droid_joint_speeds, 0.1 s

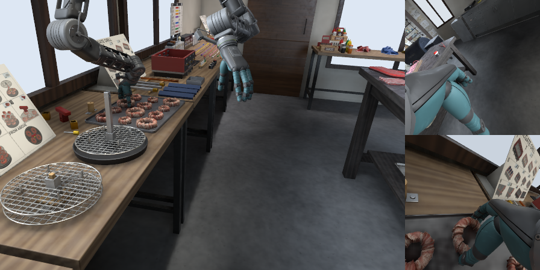R joints 27 24 -127 104 49 -58 -84, -98 -107 882, -1 0 -100, -100 -8 1, 78, tips 15 1 125, 24 95 126, 6 94 126, -10 41 64. L joints 33 18 -53 94 8 -78 53, 562 45 1102, 0 0 -100, -100 0 0, 96, tips 15 12 123, 21 -106 124, 4 -106 125, -13 -107 122. Torso joints 638. Base. Camera 1310 -490 1368, -78 46 -42, 49 87 5

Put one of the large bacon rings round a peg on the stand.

[0.06, 0.06, 0.00, 0.22, -0.05, -0.11, 0.11, 0.35, 0.000, 0.000, 0.000, 0.000, 0.000, 0.000, 0.000, 0.000, 0.000, 0.000, 0.000, -0.018, 0.00, 0.00, 0.00, 0.00, 0.00, 0.00, 0.00, 0.00, 0.000, 0.000, 0.000, 0.000, 0.000, 0.000, 0.000, 0.000, 0.000, 0.000, 0.000, 0.000, 0.001, 0.000, 0.000, 0.00]
